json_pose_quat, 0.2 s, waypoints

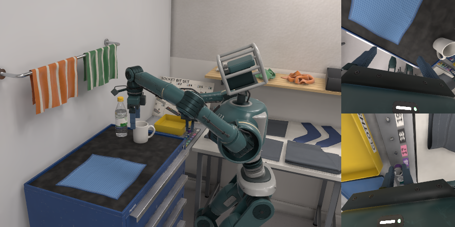R 260 -504 53, 0 0 -100, -96 29 0, 22. L 493 156 384, 0 0 -100, 0 -100 0, 110. Base. Camera 255 1513 973, 6 -93 -37, -100 -7 2
{"right": {"position": [0.260, -0.504, 0.053], "rotation": [0.002, -0.596, 0.803, 0.000], "gripper": 0.022}, "left": {"position": [0.493, 0.156, 0.384], "rotation": [0.000, 1.000, 0.000, 0.000], "gripper": 0.110}, "base": [0.000, 0.000, 0.000]}

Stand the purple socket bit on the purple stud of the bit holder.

{"right": {"position": [0.260, -0.504, 0.047], "rotation": [0.002, -0.591, 0.807, 0.006], "gripper": 0.000}, "left": {"position": [0.493, 0.156, 0.385]}}
